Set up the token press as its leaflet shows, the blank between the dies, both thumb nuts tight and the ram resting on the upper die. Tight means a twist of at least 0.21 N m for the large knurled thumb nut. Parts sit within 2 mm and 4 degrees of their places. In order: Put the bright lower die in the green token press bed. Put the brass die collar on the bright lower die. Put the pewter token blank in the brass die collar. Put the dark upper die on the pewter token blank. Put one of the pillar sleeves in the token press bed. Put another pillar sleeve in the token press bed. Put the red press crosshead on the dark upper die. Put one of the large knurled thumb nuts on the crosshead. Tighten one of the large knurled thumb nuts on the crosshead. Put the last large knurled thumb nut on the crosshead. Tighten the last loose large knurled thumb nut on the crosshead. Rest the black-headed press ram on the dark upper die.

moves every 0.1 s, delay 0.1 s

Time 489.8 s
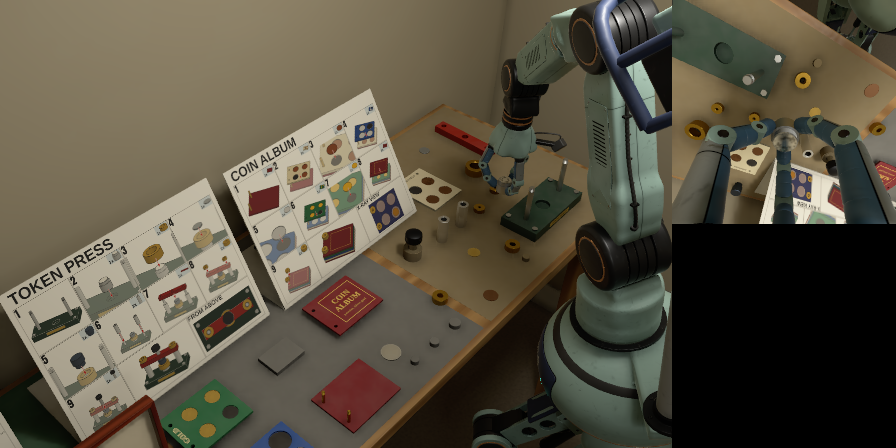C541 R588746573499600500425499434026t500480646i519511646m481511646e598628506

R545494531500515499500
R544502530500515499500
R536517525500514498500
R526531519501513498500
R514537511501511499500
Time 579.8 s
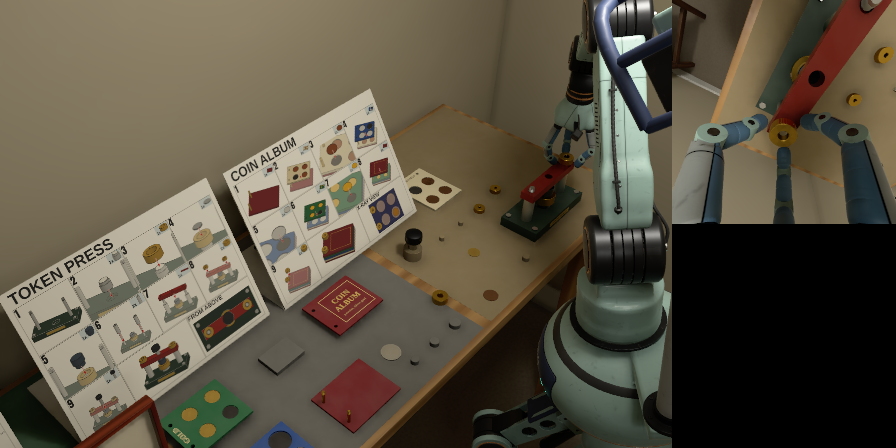C541 R626752603500600500420500560044t500470647i526515647m474515646e609637535

R500500500500446500500
R500500500500446500500
R500500500500446500500
R500500500500445500500
R500500500500445500500
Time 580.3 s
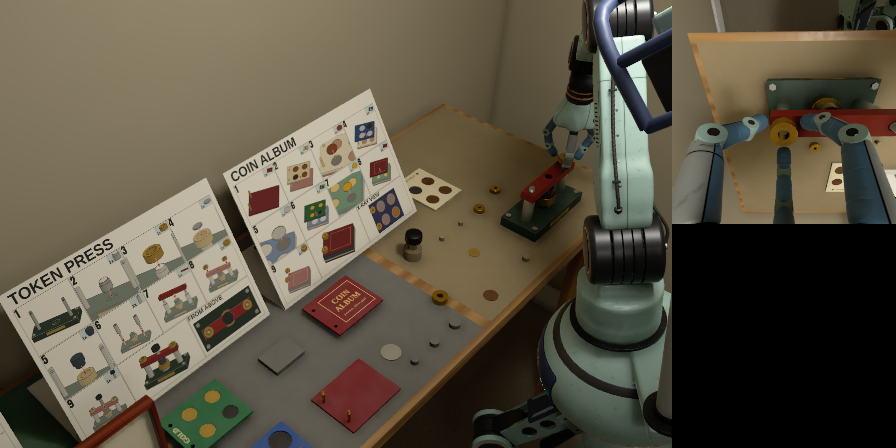C541 R626752603500600500407500462044t500470647i526515647m474515646e609637535

R500500500500450500500
R500500500501468500500
R500500500501489500500
hold
hold
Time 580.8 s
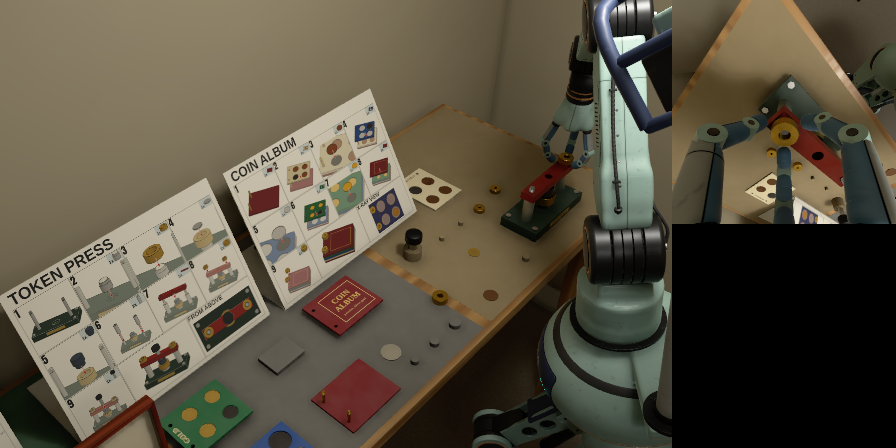C541 R626752603500600500454500411044t500470647i526515647m474515646e609637535

R500500500500502500500t500506500i491495500m509495500
R501500500500503500500
R501500500500503500500t500506500i496497500m504498500
R500500500500503500500t500506500i496498500m503498500
R500500500500504500500t500505498i494496497m506497497
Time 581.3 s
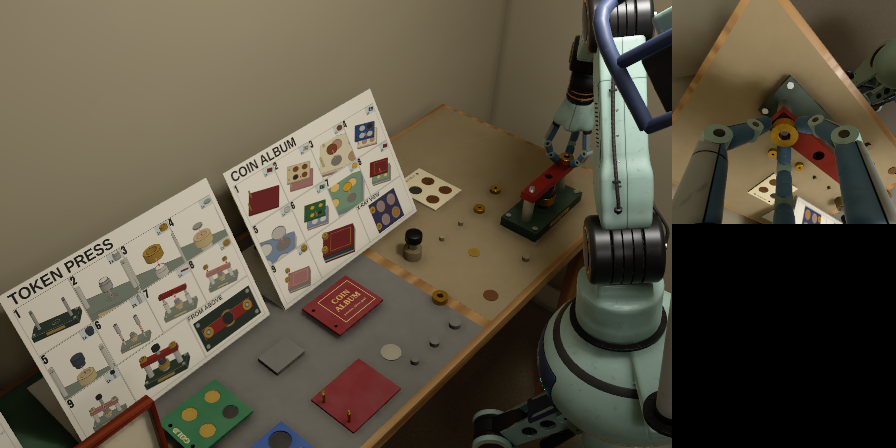C541 R626752603500600500451500413030t500476647i520512647m480511647e609637535

R500500500500507500500t500511495i485491492m515492493
R500500500500525500500t500509495m513492493
R500500500500544500500t500508496i487493493
R500499500500553500500t500510495i484492492m514491492
R500499500500555500500t500514493i480490489m518489489
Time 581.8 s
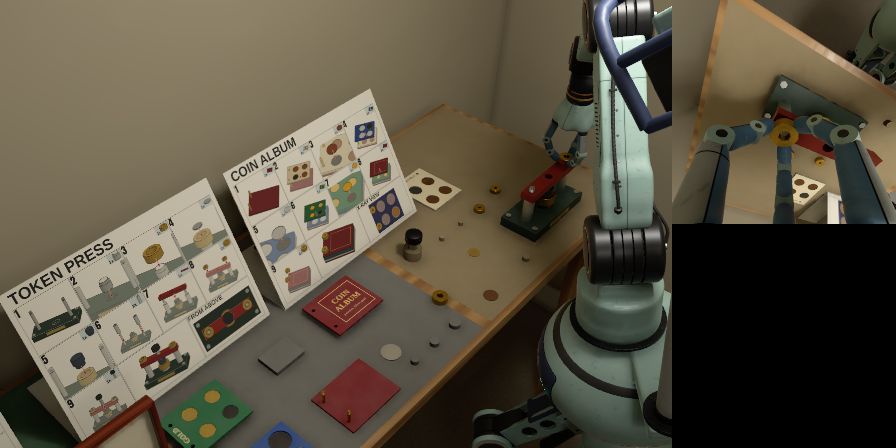C541 R626753603500600500422500438026t500479646i519510646m482511646e609637535

R500500500500554501500t500517492i477489487m521487487
R500499500500554501500t500517491i476488485m522487486
R500499500500555500500
R500499500500554500500
R500499500500555501500i476488486
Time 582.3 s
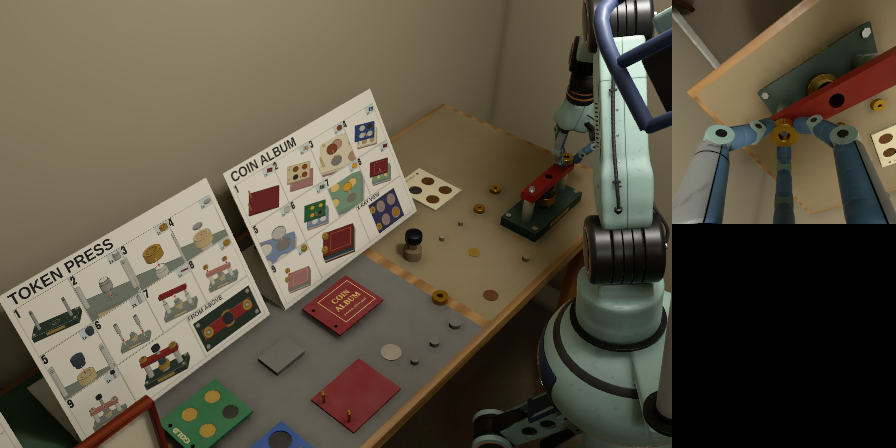C541 R626753603500600500407500535025t500479645i518510646m483510645e609637535

R500499500500554501500
R500499500500554500500
R500499500500555500500
R500499500500555501500
R500499500500554501500
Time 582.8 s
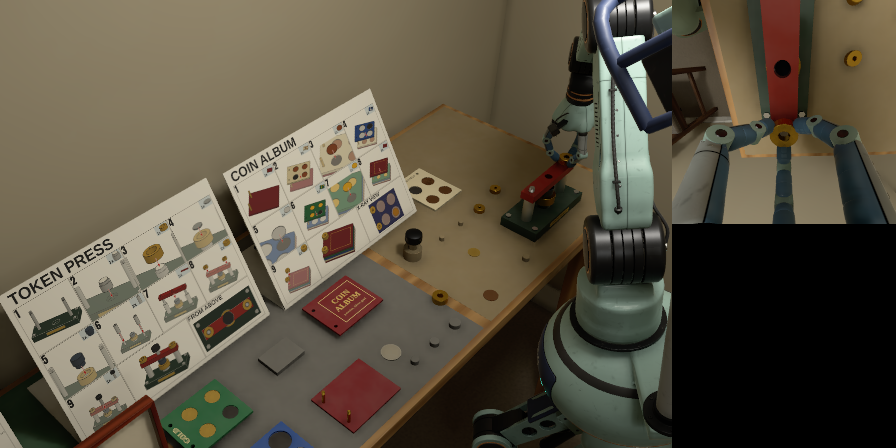C541 R626753603500600500484500599025t500479645i518510646m482510645e609637535

R500499500500555500500
R499499500500555500500
R499499500500554500500
R500499500500553500500
R500499500500554500500
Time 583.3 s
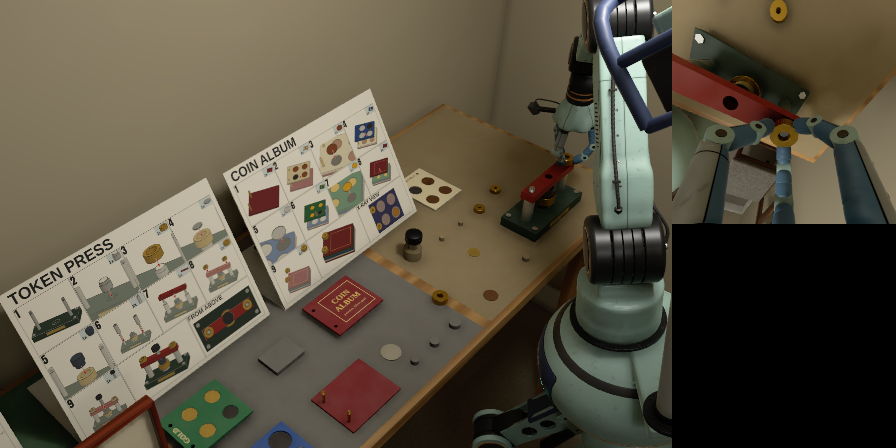C541 R626753603500600500577500564025t500480645i518510646m482510645e609637536

R500499500501555501500
R500499500501555500500
R500499500500555500500
R500499500500554500500
R500499500500554500500
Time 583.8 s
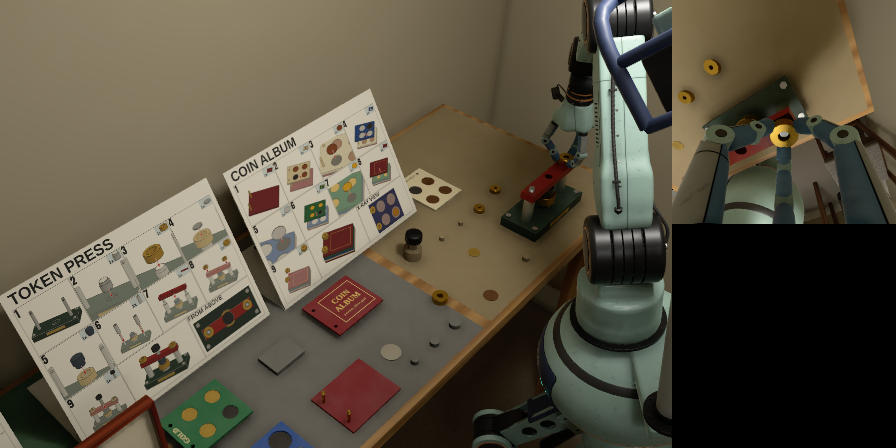C541 R626753603500600500594500467025t500480645i518510646m482510645e609637536

R500499500500555500500
R500499500500554500500
R500499500501553500500t500516492m522486486
R500499500501550500500
R500499500500531500500
